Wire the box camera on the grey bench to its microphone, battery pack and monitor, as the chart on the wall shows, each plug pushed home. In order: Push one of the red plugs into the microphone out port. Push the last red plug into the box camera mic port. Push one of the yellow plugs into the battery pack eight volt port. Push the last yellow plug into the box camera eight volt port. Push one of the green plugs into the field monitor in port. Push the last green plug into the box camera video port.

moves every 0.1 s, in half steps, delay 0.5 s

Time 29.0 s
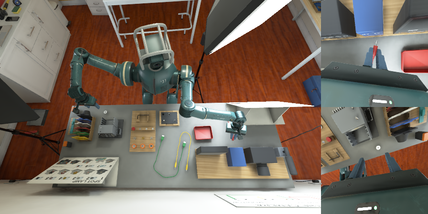C566 R375728351499600501401499513059e361683425 L612754300514592464406525525011e528697332

B503526508
B503521506
B502515504
B501508502
hold
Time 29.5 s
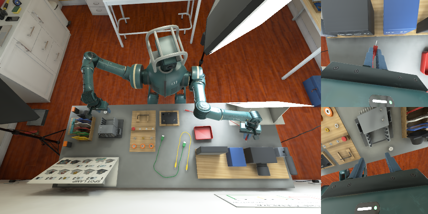C566 R396728342499600501400499509059e378683416 L634754300516592464405524521011e549697329

hold
hold
hold
hold
hold
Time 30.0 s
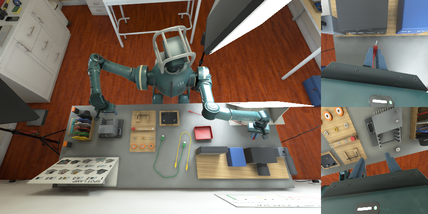C566 R405728339499600501400499507059e388683411 L645754300516592465405524520011e561697328

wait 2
L522498498499498498500
L550498493498496494500
L577498492498490488500
L595498490497484484500
L605496490496482480500
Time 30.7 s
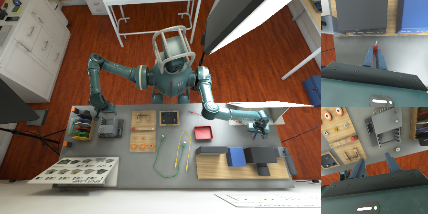C566 R405728339499600501400499508059e388683411 L644754300516592465405524520011e561697328

L607496489496482478500
L603494488498484480500
L595496490499486484500
L571496493498490488500
L544498495
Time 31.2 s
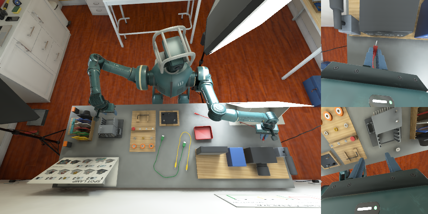C566 R405728339499600501400499507059e388683411 L662753298528590466406533511011e571700327

L520498496
hold
hold
L500500500
hold
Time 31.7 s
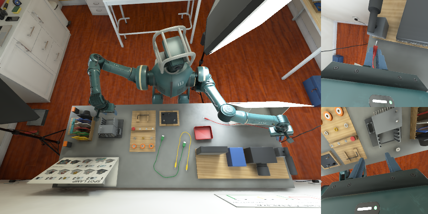C566 R405728339499600501400499507059e388683411 L686752296544584469411546500011e587707327

hold
L504514499
L512532497
L517550495
L521560494499500498500
L519562494
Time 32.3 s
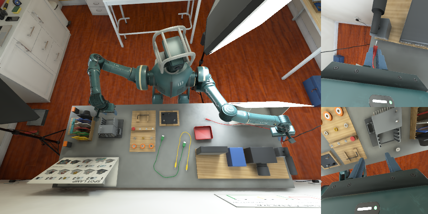C566 R405728339499600501400499507059e388683411 L688752296544584469411546500011e589708328

L517554493
L510542493
L505532494
L499518496
hold
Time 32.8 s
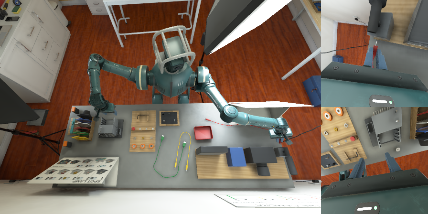C566 R405728339499600501400499507059e388683411 L692763295545584469412547500011e593713328

L500500500
hold
hold
L499500496
L498500492501500502500
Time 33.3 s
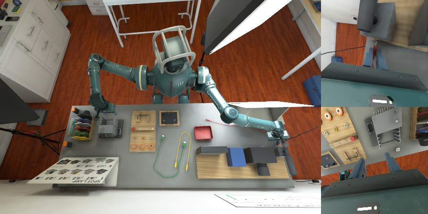C566 R405728339499600501400499507059e388683411 L694772293545584469412547500011e596719328

L499502490
L501502489
L500500487
L500502485
L500502485
hold
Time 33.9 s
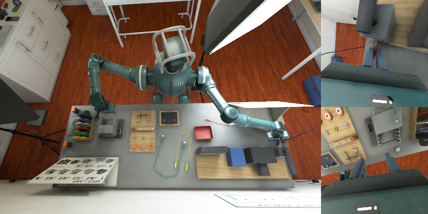C566 R405728339499600501400499507059e388683411 L693772292545584469412547500011e596719328

hold
hold
L500500487
L500500479
L501500475
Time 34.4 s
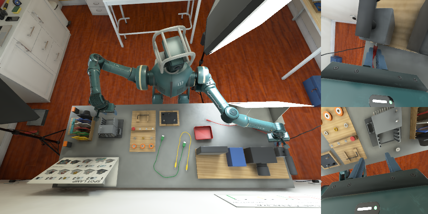C566 R405728339499600501400499507059e388683411 L693772291544584470411546500011e597720329

L500500471
L500502473
hold
L501502475
hold
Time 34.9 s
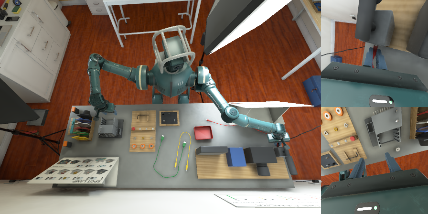C566 R405728339499600501400499507059e388683411 L693772290544585471411546500011e598721329

hold
L502502470
L500502466
L500500466
hold
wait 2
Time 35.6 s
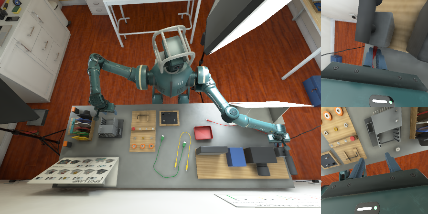C566 R405728339499600501400499507059e388683411 L694772290544585472411546500011e598721329

L501500481
L501500489
L501500496
L501502502
L501500502
L501500502
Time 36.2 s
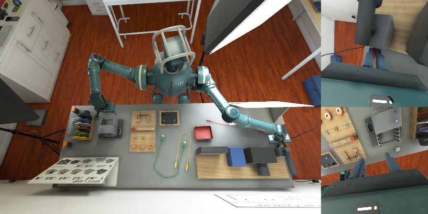C566 R405728339499600501400499507059e388683411 L694772289544586472411546500011e599722329

L501500502500500500500
hold
L501500502500500500514
L500500500500500500511
L499500498
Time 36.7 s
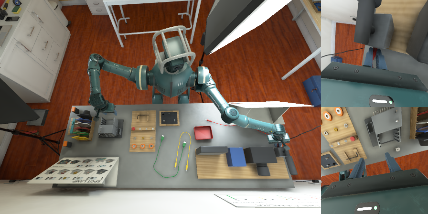C566 R405728339499600501400499508059e388683411 L694773289545584469412547500011e598721329

hold
hold
hold
hold
hold
L500498500500500500494
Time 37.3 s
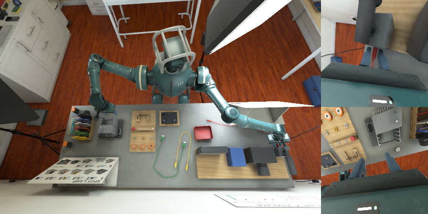C566 R405728339499600501400499507059e388683411 L694773289545584470412547500022e598721329

L499496502500500500478
hold
hold
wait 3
L498498494
L498498486
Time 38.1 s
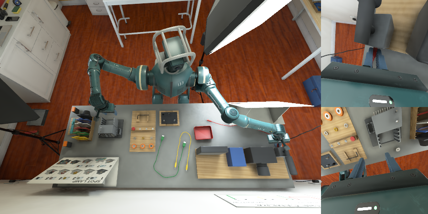C566 R405728339499600501400499508059e388683411 L693772289545584469412547500011e597721329

L498496478
L498496473
L499496475
L498496480
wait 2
L498498486
L500498492
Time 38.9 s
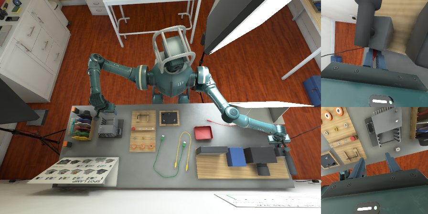C566 R405728339499600501400499507059e388683411 L693772288544585471411546500011e599722329

L499498498
L499498502
L499498502
hold
hold
L500500500500500500514
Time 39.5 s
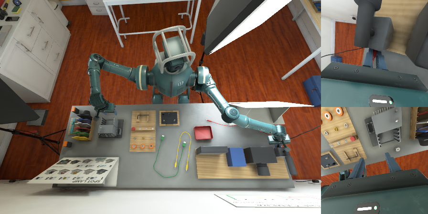C566 R405728339499600501400499508059e388683411 L693772288544585471411546500011e598721329

L499500498500500500511
hold
hold
hold
hold
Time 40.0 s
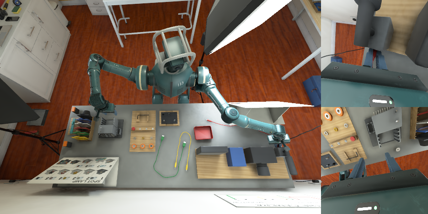C566 R405728339499600501400499508059e388683411 L694772288545584469412547500011e598721329

hold
L490480503
L477462507500502500500
L452456512501510504500
L428464519503520510500
L411470522504534513500
L399476526505546517500
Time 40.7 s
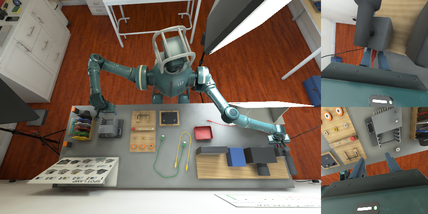C566 R405728339499600501400499507059e388683411 L693772288545584470412547499022e598721329

L396478529508550521500
L396478531510552520500
L395478533512554519500
L394480536514554519513e466456512
L396480535517554516500
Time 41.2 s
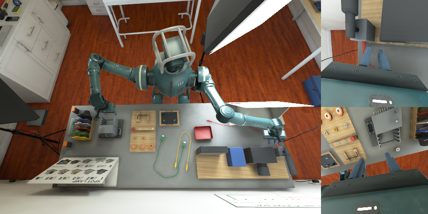C566 R405728339499600501400499508059e388683411 L676762292532587463410540517022e586710326

L396478535517552516500
L398478537519552513500
L401478538520552511500
L405478537519548509500
L412478533517540508500
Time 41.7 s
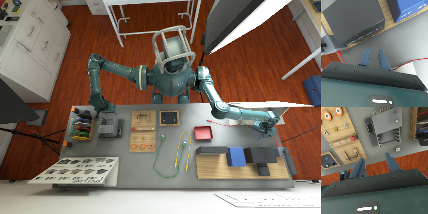C566 R405728339499600501400499507059e388683411 L648756301499594465424522562029e575697328

L434484524512526505500
L459492516507514502500
L481496508
hold
L498500501
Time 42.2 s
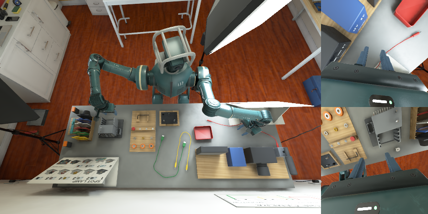C566 R405728339499600501400499508059e388683411 L621750310478597486459504591035e561691331

hold
L500500500 B500499500
B500496499
B500489496
B500482494
B500475492
B501470490
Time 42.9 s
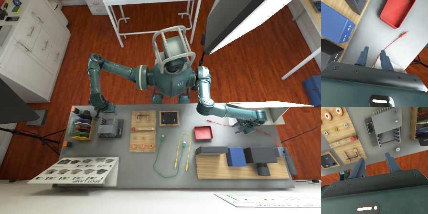C566 R405728339499600501400499507059e388683411 L613749313476597492467500594035e553690332

B501468489
B501468489
B500469490
B500472491
B500477492
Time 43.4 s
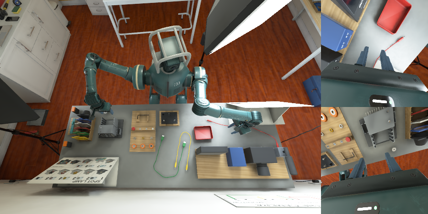C566 R397728341499600501400499509059e381683414 L605749312475597492469500595035e544690332

B500484494
B500492497
hold
hold
hold
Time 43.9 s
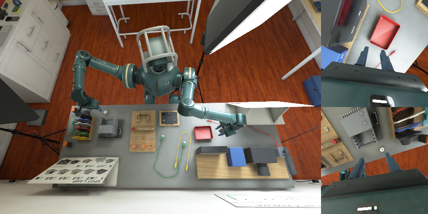C566 R377728347499600501401499513059e364683420 L583749309475597493472500596035e524690332

hold
hold
L503506518500504500500
L508512535500510500500
L509516543499520502500
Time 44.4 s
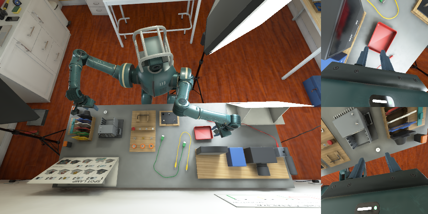C566 R372728348499600501401499514059e360683422 L578749309475597494474500596035e519690332

L510518547499528504500
L510520549501530502500
L508522548501532502500
L507524546501532502500
L509526545501532504500
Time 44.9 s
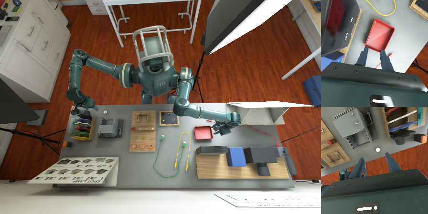C566 R372728349499600501401499514059e360683422 L579750314475597495479500598035e519690332

L509528545501532504500
L507530544501530502500
L506534540501528502500
L505538536501526502500e513502496
L504534528501518502500
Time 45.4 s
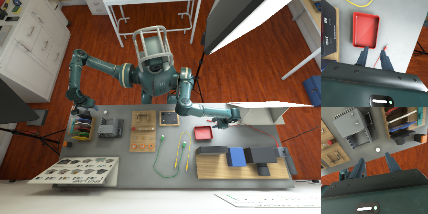C566 R372728348499600501401499514059e360683422 L581756326472596502508500600035e522689332

L501524518500508500500
L501512510
L499504502
hold
hold
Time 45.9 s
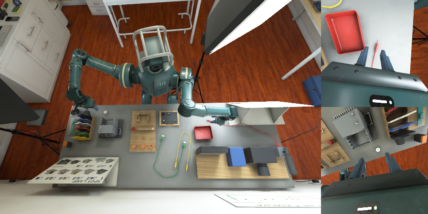C566 R372728348499600501401499514059e360683422 L582765337471595510534500594035e526690331

hold
hold
L502500499
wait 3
L500516500
L499532502500502500500
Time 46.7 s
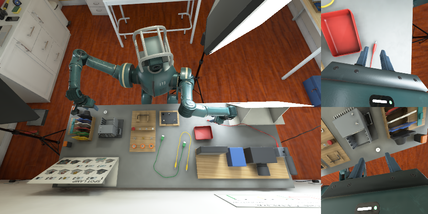C566 R372728348499600501401499514059e360683422 L582768339471595511536500593035e527691330

L498546507
L500552506500502500500
L499548504
L498538501
L500526500
L500518500
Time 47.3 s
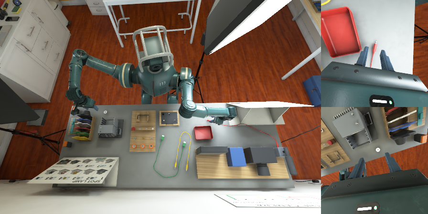C566 R372728348499600501401499514059e360683422 L583771339471595511536500593035e528692329

hold
L500504500
hold
hold
L500502500500500500493
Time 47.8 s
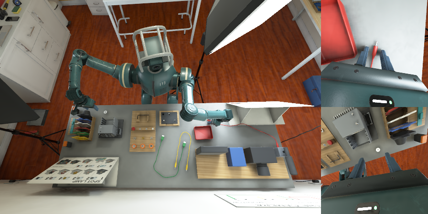C566 R372728348499600501401499514059e360683422 L582782340471595511537500593035e530698327

L500498500500500500465
hold
hold
hold
hold
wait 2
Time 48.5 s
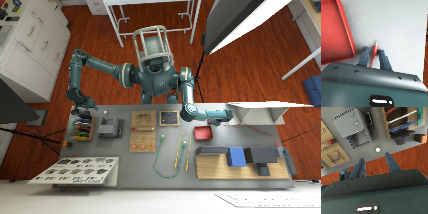C566 R372728348499600501401499514059e360683422 L582783340472595511537500593024e531698326

hold
L499478498
L502454491
L513440473500498500500
L526438453501494502500
L545444441499486502500
L563454438496476501500
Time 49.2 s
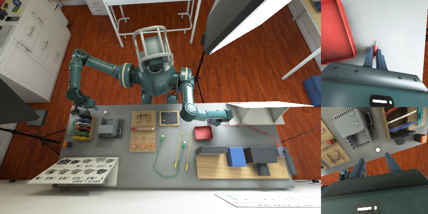C566 R372728348499600501401499514059e360683422 L582782340471595511537500593011e531698326

L575464438496462501500
L580468441494454500500
L584472446491446498500
L585474448489440499500
L581478451491438498500
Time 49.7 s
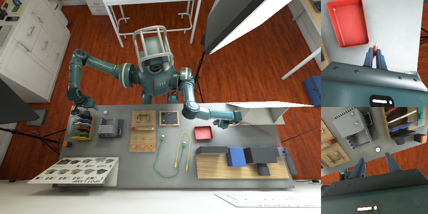C566 R372728348499600501401499514059e360683422 L590767329470595509530501595011e533693328

L579480456491438497500
L573484459490438495500
L572484462490438495500
L571486464492438494500
L569488467494438493500
